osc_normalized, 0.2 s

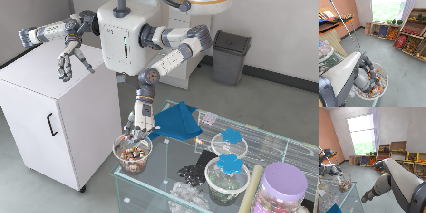R 425 54 247, 31 71 -63, 94 -12 32, 96, tips 15 -12 123, 21 106 124, 4 106 125, -13 107 122, -28 104 102. L 555 328 143, 37 -36 -86, -68 -73 1, 2, tips 18 -34 107, 19 -56 108, 7 -44 66, -10 -42 59, -21 -41 53. Camera 1173 754 910, -69 -34 -64, -45 89 1

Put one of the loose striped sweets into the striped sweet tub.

[0.000, 0.000, 0.000, 0.000, 0.000, 0.000, -1.00, 0.000, 0.000, 0.000, 0.000, 0.000, 0.000, 0.000, 0.000, 0.000, 0.000, 0.000, 0.000, 0.000, 0.000, 0.000, -0.001, 0.001, -0.033, 0.031, 0.031, -0.001, 1.00, 0.000, 0.000, 0.000, 0.000, 0.000, 0.000, 0.000, 0.000, 0.000, 0.000, 0.000, 0.000, 0.000, 0.000, 0.000]
